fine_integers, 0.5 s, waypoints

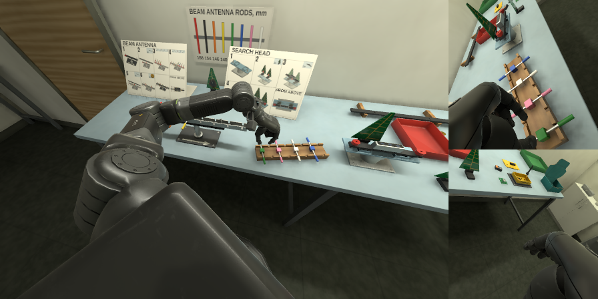R 278 -503 254, 1 1 -100, 92 -38 0, 96, tips 15 -12 123, 21 106 124, 4 106 125, -13 107 122, -28 104 102. L 449 222 87, 0 0 -100, -71 70 0, 13, tips 15 -27 124, 16 -67 126, 6 -43 74, -9 -40 65, -21 -39 60. Base. Head 45 50. Camera 61 53 543, 43 45 -79, 70 -71 -3
27825,-50305,25446,-26110,-17436,-147,9600,1495,-1204,12306,2111,10565,12424,395,10633,12532,-1254,10669,12163,-2815,10436,10223,44912,22234,8664,12145,-28953,-40,1289,1494,-2718,12428,1553,-6712,12568,647,-4304,7373,-945,-4041,6550,-2134,-3932,5965,0,0,0,7801,8803

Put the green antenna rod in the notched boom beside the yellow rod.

27836,-50313,25440,-26117,-17441,-146,9600,1492,-1200,12307,2112,10562,12425,393,10631,12533,-1256,10666,12164,-2816,10434,10224,44816,22263,5695,12149,-28983,-10,1301,1500,-2812,12429,1498,-6549,12565,643,-4313,7393,-948,-4041,6553,-2118,-3942,5968,-6,4,-1,7799,8801
